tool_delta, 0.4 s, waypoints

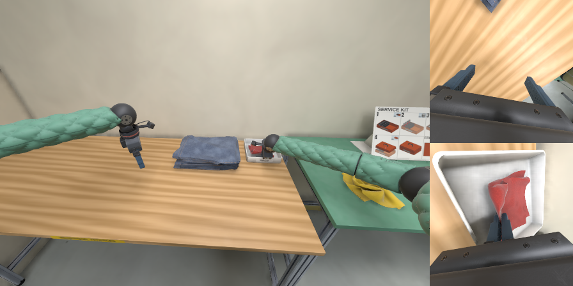R 305 620 822, 4 79 62, 4 -62 79, 4. L -333 452 572, 1 100 9, 45 8 -89, 109. Base. Head 3 33. Camera 1454, 0 55 83, 100 0 0

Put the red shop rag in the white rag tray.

R500500500500500500513 L500500500 B500500500
